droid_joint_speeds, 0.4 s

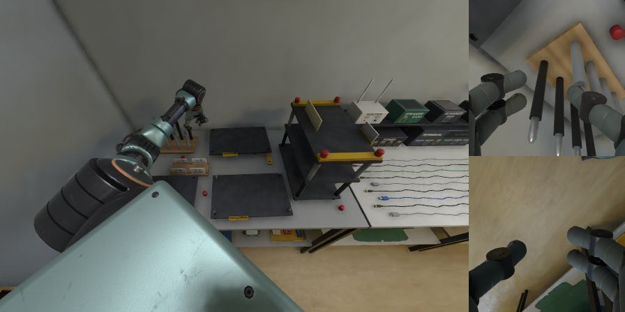R joints -40 12 130 0 -85 -70, 227 -301 812, 9 -15 -98, 21 97 -12, 36, tips 0 -27 145, 12 26 147, -12 26 147. L joints 21 51 78 30 -95 -14, 491 642 990, 7 33 -94, -100 2 -6, 35, tips 0 27 146, 12 -26 147, -12 -26 147. Torso joints 785. Base. Head 40 50. Camera 111 51 1542, 49 41 -77, 64 -77 0

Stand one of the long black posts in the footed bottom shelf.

[0.00, 0.00, 0.00, 0.00, 0.00, 0.00, 0.71, 0.000, 0.000, 0.000, 0.000, 0.000, 0.000, 0.000, 0.000, 0.000, 0.47, 0.11, -0.82, 0.08, 0.39, -1.20, 0.71, 0.000, 0.000, 0.000, 0.000, 0.000, 0.000, 0.000, 0.000, 0.000, 0.000, 0.000, 0.000, 0.000, 0.00, 0.00]
